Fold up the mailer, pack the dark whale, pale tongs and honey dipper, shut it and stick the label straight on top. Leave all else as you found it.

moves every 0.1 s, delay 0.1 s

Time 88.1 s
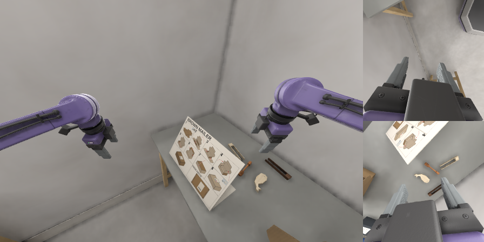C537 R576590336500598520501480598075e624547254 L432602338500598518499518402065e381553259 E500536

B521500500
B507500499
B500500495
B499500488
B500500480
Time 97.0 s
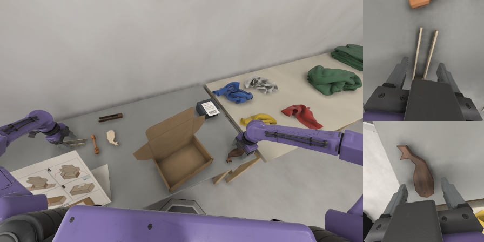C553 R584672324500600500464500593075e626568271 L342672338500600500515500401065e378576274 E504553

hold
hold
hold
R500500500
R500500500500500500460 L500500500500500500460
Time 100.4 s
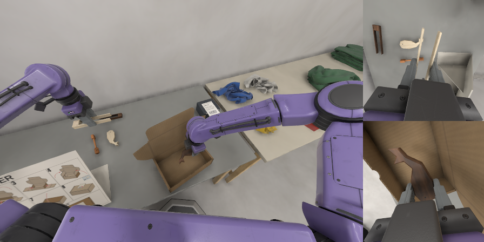C553 R516652316496599510462489592043e589554297 L411611332503600502527501404031e372567256 E504553

R501550501e489531510 L562465483499496498500e511468517
R501541500e492526507 L562467481500496499500
R501529500e493520505 L559472480499496499500
R501516500e498511502 L541482485
L521491492
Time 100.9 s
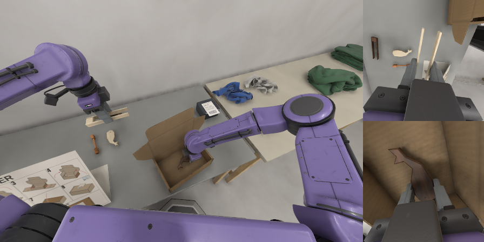C553 R515672316496599510462489592043e583566301 L437596324504600503533502406031e377552263 E504553

hold
hold
hold
R500501500501500500510
R501501500501501500509
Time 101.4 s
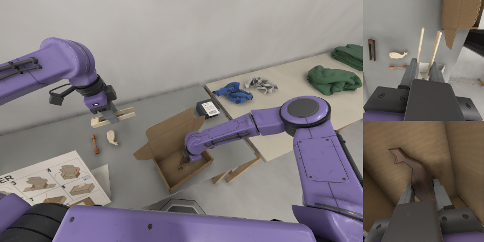C553 R515674316495599510462489592043e583567302 L443594322505600502534500406031e379549265 E504553

R501497500
R500479500
R500458501e510473493
R500444501e513465489
R502439500e515464486 L504498497
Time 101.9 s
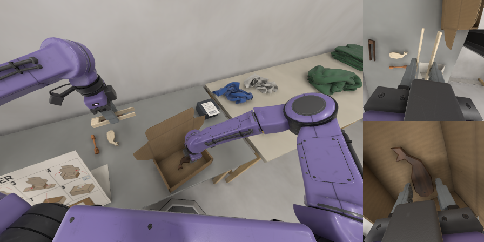C553 R515668316495599511463488592052e584563300 L443594322505600502534500406031e379549265 E504553

R507438502500503500500e518463482 L522494489499500499500
R514436505501507500500e523463478 L542489480498499499500
R524436508501510500500e528465473 L557488474497498499500
R533438510502511499500e533469468 L563488472496498500500
R541442511501512499500e535475465 L564492471496498499500
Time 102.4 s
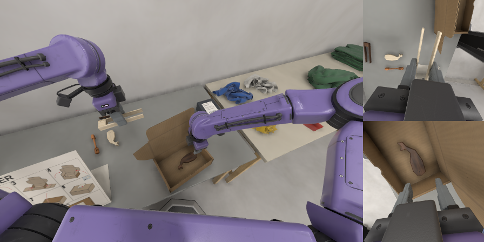C553 R520640318496599513469487594052e594546292 L454591317505600500535498406031e384542268 E504553

R545446511501512500500e538482462 L564497472496498499500
R549449513501511500500e539487460 L563503473496497499500
R551452513501510500500e537493460 L564510475496497499500
R555454514501510500500e533498461 L563518477497497499500
R556456515501510500500e530501463 L560527480498496499500
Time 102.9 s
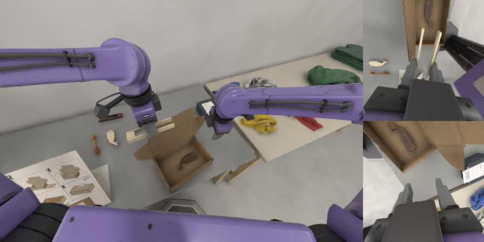C553 R539616323498599516486484598052e611538275 L482590305505600495539493408031e402527277 E504553

R557457515501509500500e526504466 L554537484498495499500
R556458515500508500500e522505470 L547546488499495500500
R556458516500507499500e517505474 L538554492499495500500
R556458517500507499500e513504478 L531560496500495500500
R557458517500507499500 L524564499501495500500
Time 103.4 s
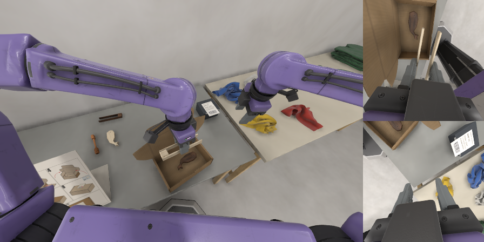C553 R564597330499599517499483599052e622540260 L505607298504600492545491411031e425523289 E504553

R553460516500507500500 L517566501502495501500
R537472511 L511567502503495501500
R519486506 L507567503503495501500e540521517
L504566503503496501500e537524516
L501564504502497500500e535527515
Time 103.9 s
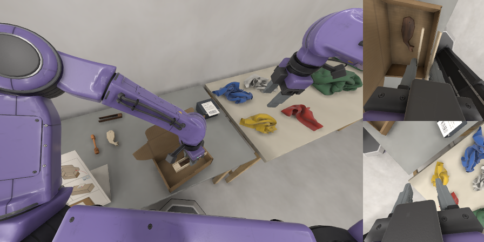C553 R583582335501598517507483598052e624540254 L512636298502600495552494415031e444530298 E504553

L500560503502498500500e532527512
L499556502e529528510
L500552500e526529509
L500548500e524528507
L500539500e519524505
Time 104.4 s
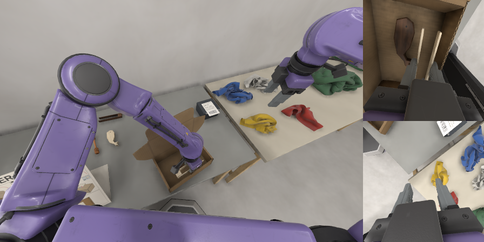C553 R583582336501598517507483598052e625540254 L513662299502600497555496416031e458543304 E504553

L499528500e513518503
L500515500
hold
hold
hold
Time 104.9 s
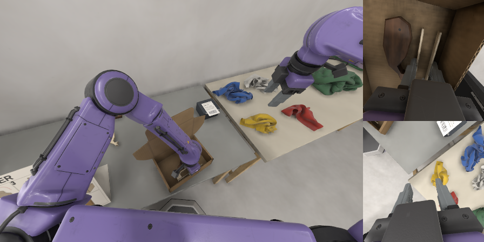C553 R583582336501598517507483598052e625540254 L513674299502600497555496416031e464550305 E504553

L499499500500500500510
L499500500500500500509
hold
L500500500
L500496500
